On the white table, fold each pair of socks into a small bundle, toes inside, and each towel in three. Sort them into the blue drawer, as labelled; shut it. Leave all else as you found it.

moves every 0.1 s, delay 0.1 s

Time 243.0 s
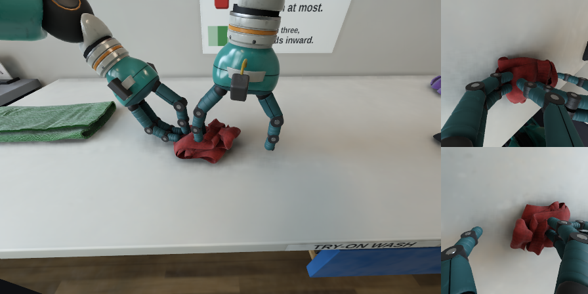C540 R510548315492600501402492516109t500436646i512563647m488562647e583486285 L483550324561579490578438487006t500512646i512489646m488489647e400491272 E500540

R513500498 Li500494502
R514499498500500499500
R514499498500500498500
R514499498500500497500
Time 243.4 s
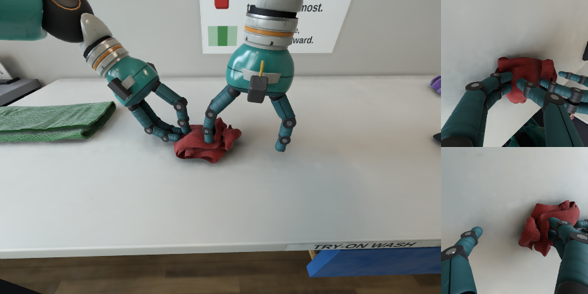C540 R516548314493600502402493516110t500436646i512563647m488563647e588486284 L483550324561579490578438487006t500512646i512489647m488489647e400491272 E500540

R514499498499500497500 Lm500497500
R515500498499500497500
R516500497499500497500
R516501497499500497500
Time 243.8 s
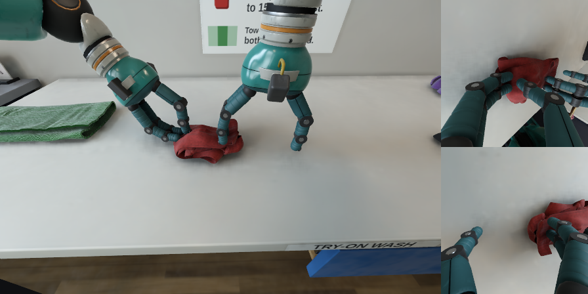C540 R523547313497600500401497516110t500436646i512563647m488563647e592485282 L483550324561579490578438487007t500512646i512489647m488489646e400491272 E500540

R516502498500500497500 Lm500498501
R515504498
R516504498 Li500494502
R516504498
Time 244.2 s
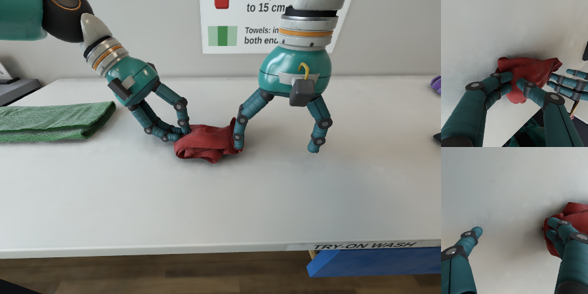C540 R529549312500600501401500516110t500436646i512563647m488563647e597485280 L483550324561579490578438487007t500512646i512489647m488489646e400491272 E500540

R516504498
R515504497
R515501498 Lm500499502
R512496498
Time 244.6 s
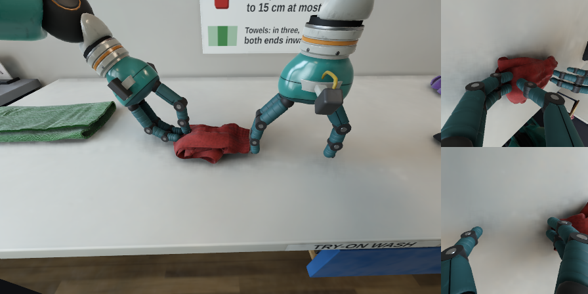C540 R536550311500600501401500516110t500436646i512563647m488563647e602484277 L483550324561579490578438487007t500512646i512489647m488489646e400491272 E500540

R508490499
R504486499 Lm500498501
R503485500
R501486500 Lm500498500
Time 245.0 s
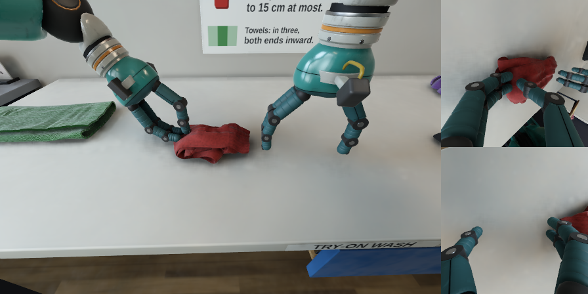C540 R539545310500600501401500516110t500436646i512563647m488563647e605482276 L483550324561579490578438487006t500512646i512489647m488489647e400491272 E500540

R500486500
R500487501e500489502
R500488501
R500488500
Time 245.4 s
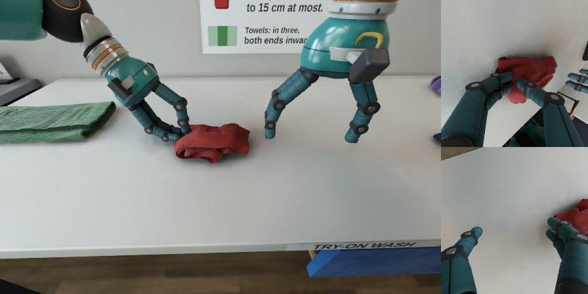C540 R539540310500600501401500516110t500436646i512563647m488563647e605478277 L483550324561579490578438487006t500512646i512489647m488489647e400491272 E500540

R500489500 Li500494502m500498500
R499489500
R499490500
R499491501
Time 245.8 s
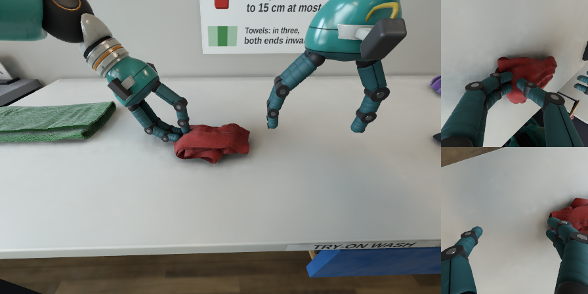C540 R539535310500600500401500516110t500436646i512563647m488563647e606475277 L483550324561579490578438487006t500512646i512489647m488489646e400491272 E500540

R499491501 Lm500498501
R499491500
R499491500
R499492501
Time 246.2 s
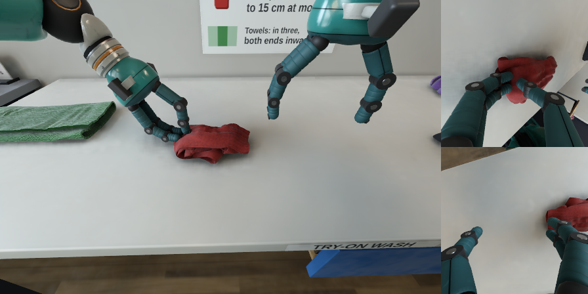C540 R538531310500600500401500516110t500436646i512563647m488563647e605474278 L483550324561579490578438487007t500512646i512489647m488489646e400491272 E500540

R499492501
hold
hold
Lm500498501
